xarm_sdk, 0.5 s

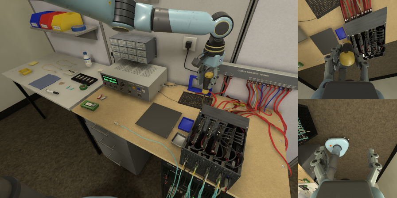R 507 -241 1056, -5 0 -100, 0 -100 0, 104. L 355 676 1056, 0 0 -100, 92 -40 0, 32. Camera 423 132 1419, -42 63 -65, 86 51 -6
right.set_servo_cartesian([506.5, -240.6, 1056.0, 179.9, 3.2, -0.1])
right.set_gripper_position(850)
left.set_servo_cartesian([354.6, 675.6, 1056.2, 179.8, -0.2, 66.4])
left.set_gripper_position(258)

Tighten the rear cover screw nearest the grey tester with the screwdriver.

right.set_servo_cartesian([506.8, -240.8, 1055.8, 179.9, 3.2, -0.1])
left.set_servo_cartesian([359.3, 673.1, 1056.8, 179.6, 0.0, 133.8])
left.set_gripper_position(0)
